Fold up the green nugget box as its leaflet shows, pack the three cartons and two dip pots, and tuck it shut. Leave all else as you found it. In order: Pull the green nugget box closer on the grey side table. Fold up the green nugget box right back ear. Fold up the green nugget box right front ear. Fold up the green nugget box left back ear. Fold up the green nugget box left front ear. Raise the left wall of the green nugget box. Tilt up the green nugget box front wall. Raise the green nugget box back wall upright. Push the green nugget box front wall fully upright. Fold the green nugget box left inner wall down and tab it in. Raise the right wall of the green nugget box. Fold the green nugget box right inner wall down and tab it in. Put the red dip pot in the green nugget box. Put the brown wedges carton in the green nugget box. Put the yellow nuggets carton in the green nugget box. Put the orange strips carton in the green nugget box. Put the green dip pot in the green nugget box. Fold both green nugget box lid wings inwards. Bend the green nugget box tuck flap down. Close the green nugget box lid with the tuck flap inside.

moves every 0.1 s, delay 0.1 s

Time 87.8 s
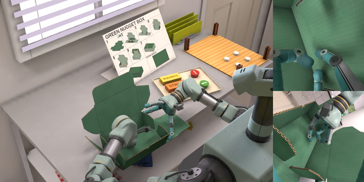C539 R516765525426530439434452557142t500393628i589551635m404555628e616762521 L493786515504586550573532439010t500500646i517491608m484490608e469742418

Rt501505503m504497504
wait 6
Lt500516508
hold
hold
Rt500503503m503498503
Rt500501501m501499501
Rt500499499i501501499m499500500
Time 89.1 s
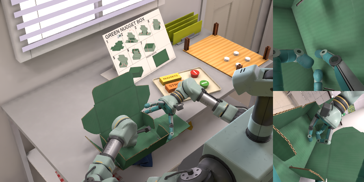C539 R516765525426530439434452557142t500392628i589551635m404555628e616762521 L493786515504586550573532439010t500499646i517491608m484490608e469742418

Rt500499498i502501498m499500500 Lt500517507
Rt500499499m501499501
Rm503498503
hold
Rm504498503
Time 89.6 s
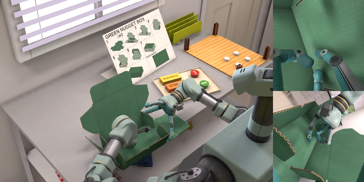C539 R516765525426529439434452557142t500391627i591552633m402556626e616762521 L493786515504586550573532439010t500499646i517491608m484490608e469742418

hold
Rm504498503
Rt500499498
R499499498
Rt500500499i496498502
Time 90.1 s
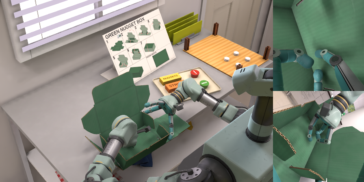C539 R516765525426530440434452558142t500391627i591552633m405555629e617763521 L493786515504586550573532439010t500499646i517491608m484490608e469742418

Rt500501501i500501499m501499501 Lt500517507
Rt500512508i485492510m516491512
Rt500523513i469482515m532482519
Rt500532516i457475515m543475521
Ri463479509m539477517
Rt500533513i466480502m541476509
